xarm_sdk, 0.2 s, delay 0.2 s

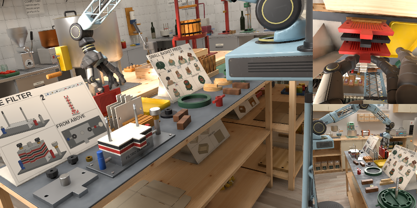R 815 90 181, -34 4 -94, -12 -99 0, 25, tips 0 -25 175, 30 95 176, 0 24 177, -30 94 176. Base. Camera -110 1036 472, 54 -79 -30, -84 -52 -13
arm.set_servo_cartesian([814.6, 90.1, 181.4, -179.7, 19.9, -6.6])
arm.set_gripper_position(142)
arm.move_thumb(0.0, -25.0, 175.1)
arm.move_index(30.3, 95.2, 175.9)
arm.move_middle(0.0, 23.7, 177.2)
arm.move_ring(-30.3, 94.2, 175.9)
base.move(0.0, 0.0, 0.0)

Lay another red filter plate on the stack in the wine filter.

arm.set_servo_cartesian([803.9, 92.8, 290.3, -179.0, 20.2, -6.9])
arm.set_gripper_position(60)
arm.move_thumb(0.0, -4.4, 167.3)
arm.move_index(30.3, 94.9, 176.0)
arm.move_middle(0.0, -8.3, 163.3)
arm.move_ring(-30.3, 94.3, 175.8)
